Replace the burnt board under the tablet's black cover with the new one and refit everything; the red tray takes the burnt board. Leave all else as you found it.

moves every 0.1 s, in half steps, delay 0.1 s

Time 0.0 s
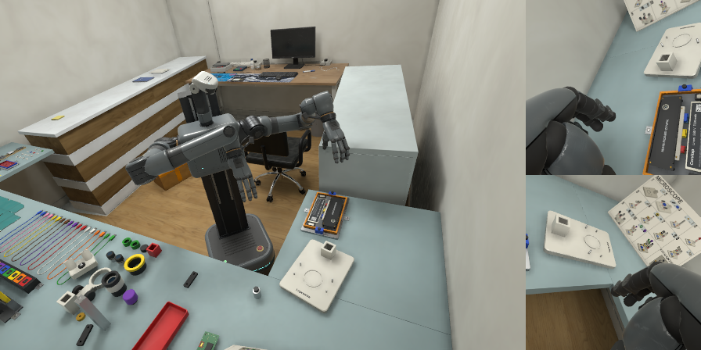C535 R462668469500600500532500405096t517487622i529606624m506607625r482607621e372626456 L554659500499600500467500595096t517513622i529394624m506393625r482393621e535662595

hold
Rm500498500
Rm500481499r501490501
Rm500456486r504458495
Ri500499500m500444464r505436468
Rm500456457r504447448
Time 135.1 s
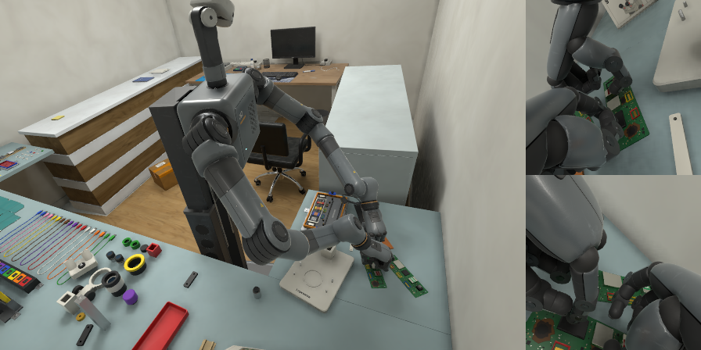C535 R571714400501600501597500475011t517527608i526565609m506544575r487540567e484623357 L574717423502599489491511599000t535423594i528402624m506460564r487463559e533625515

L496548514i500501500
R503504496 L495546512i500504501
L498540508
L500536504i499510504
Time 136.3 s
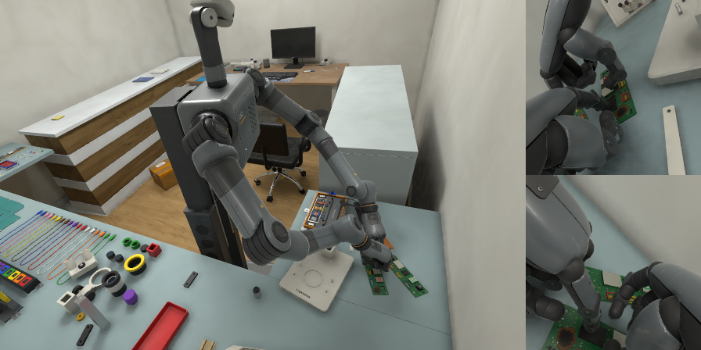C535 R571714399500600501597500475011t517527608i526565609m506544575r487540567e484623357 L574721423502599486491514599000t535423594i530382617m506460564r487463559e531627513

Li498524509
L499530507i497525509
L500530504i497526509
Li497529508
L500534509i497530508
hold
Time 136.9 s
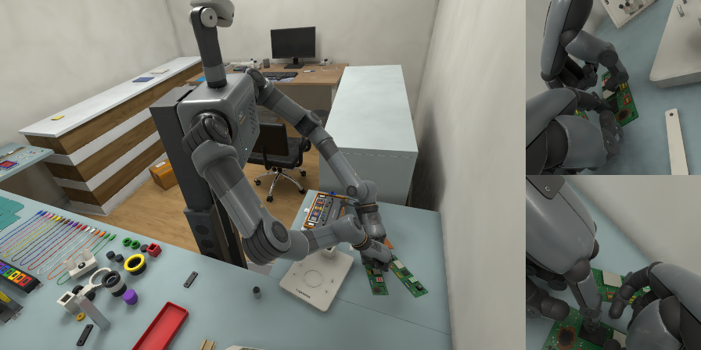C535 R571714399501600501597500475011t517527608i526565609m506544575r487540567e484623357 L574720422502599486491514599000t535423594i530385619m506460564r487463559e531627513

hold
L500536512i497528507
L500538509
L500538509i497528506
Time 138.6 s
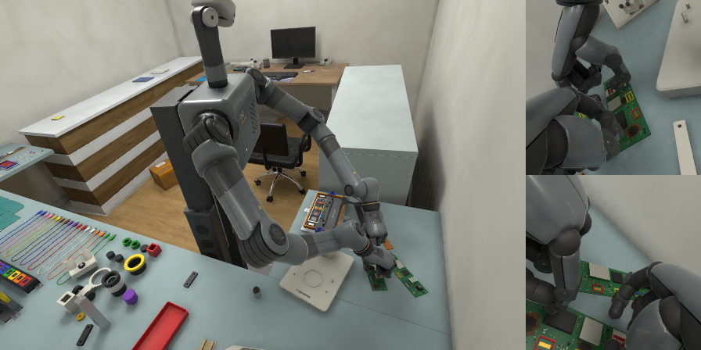C535 R571714394500600501597500475011t517527608i526565609m506544575r487540567e482621355 L574716421501600490491510599000t535423595i527412626m506460564r487463559e534624514

L496502484504498500500i500499500
Li500497499
Li501494499
Li501492499
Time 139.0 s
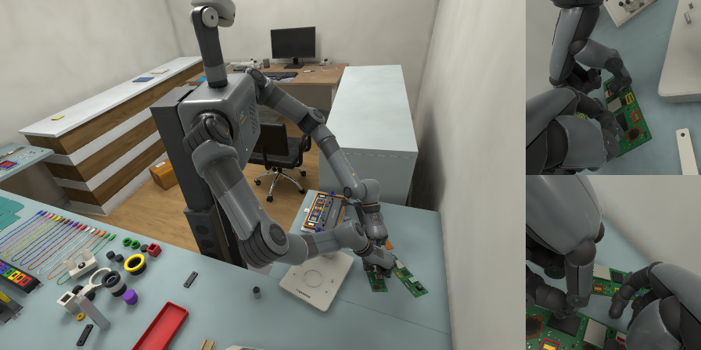C535 R571714394500600501597500475011t517527608i526565609m506544575r487540567e482621355 L573716418501600492490508599000t535423595i527411625m506460564r487463559e533624512

L500502500i501492499
Li501492499
Li501489497
R498500501 L499500498i501489497
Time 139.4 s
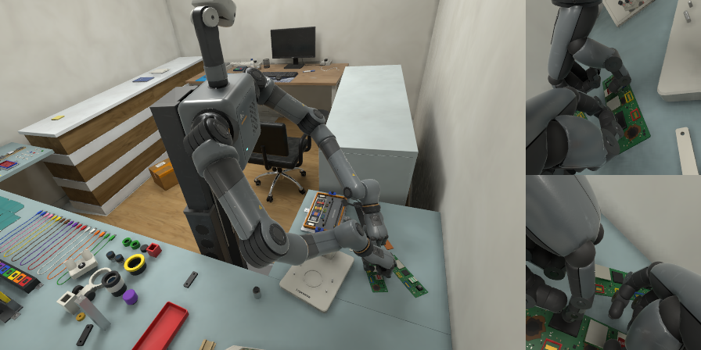C535 R571714394500600501597500475011t517527608i526565609m506544575r487540567e482621355 L573716418501600493490507599000t535423594i528401624m506460564r487463559e533624511

R496498502 Li501491497
hold
L500500500
Li500499500
hold
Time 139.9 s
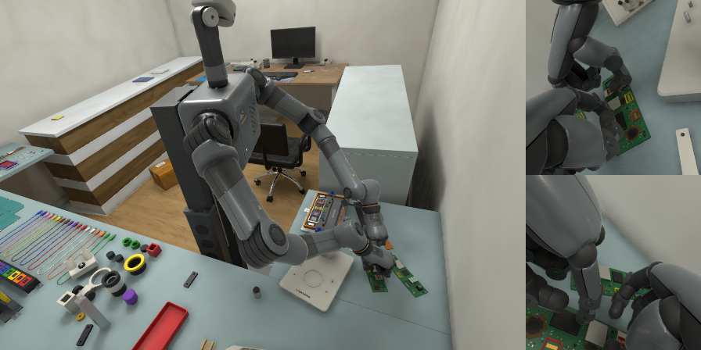C535 R571714394500600501597500475011t517527608i526565609m506544575r487540567e482621355 L573716418501600493490507599000t535423594i529390621m506460564r487463559e533624511

L500502500
L498506505
L497512511
L498516513
L499516507
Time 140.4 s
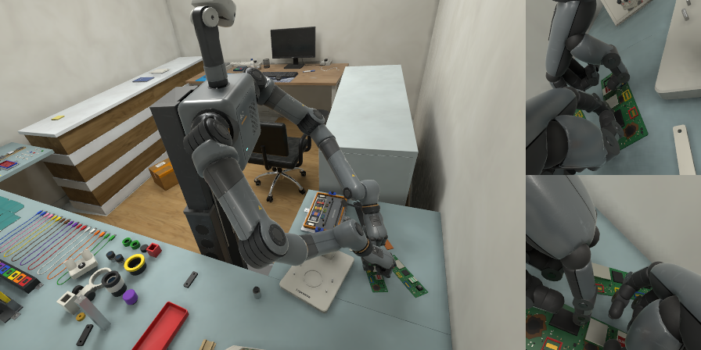C535 R571714394500600501597500475011t517527608i526565609m506544575r487540567e482621355 L573718419501600493490507599000t535423594i530390621m506460564r487463559e533625512

L499518507
L499524510
L499530514
L497534515
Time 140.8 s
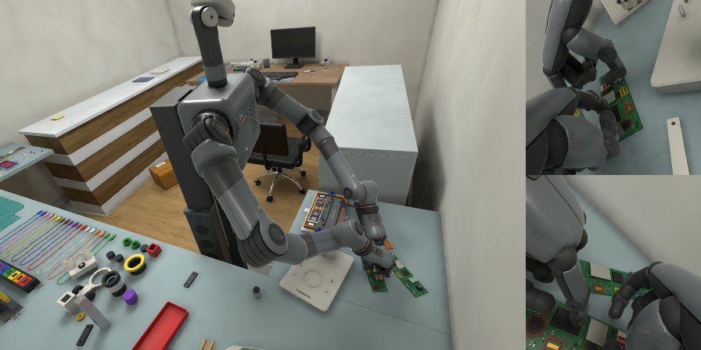C535 R570714394500600501597500475011t517527608i526565609m506544575r487540567e482621355 L573719420501600490490510599000t535423594i530385618m506460564r487463559e532626512

L498534513i499508503
L498532508i499513506
L499530503i498517507
L498528501
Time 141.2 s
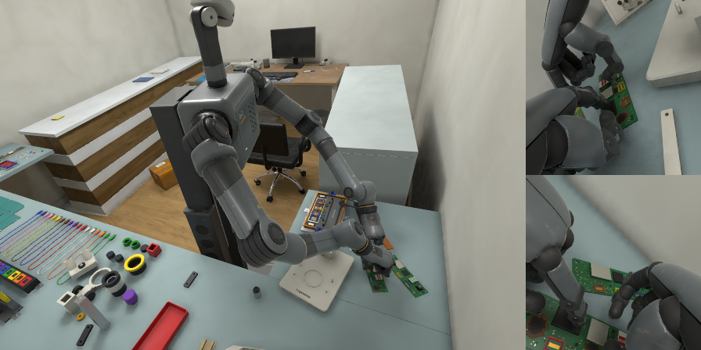C535 R570714394500600501597500475011t517527608i526565609m506544575r487540567e482621355 L573721422502599487489513599000t535423594i531378615m506460564r487463559e531627513

L498528501i498518508
L498528501i498520508
L498528501i498521508
Li498521508
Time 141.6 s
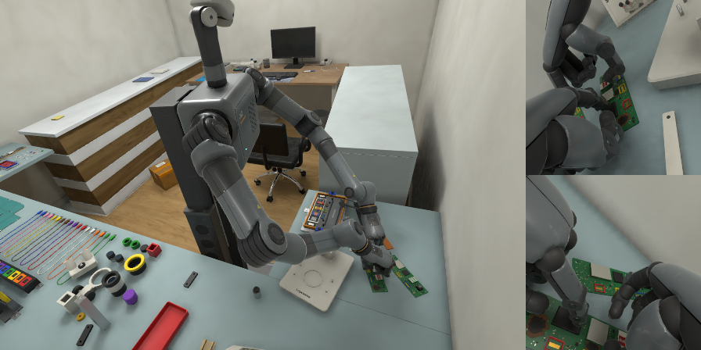C535 R570714394501600501597500475011t517527608i526565609m506544575r487540567e482621355 L573721421502599486489514598000t535423594i530382617m506460564r487463559e531627512

Li498521507
L500532504i498521507
Li498519506
Li498519506
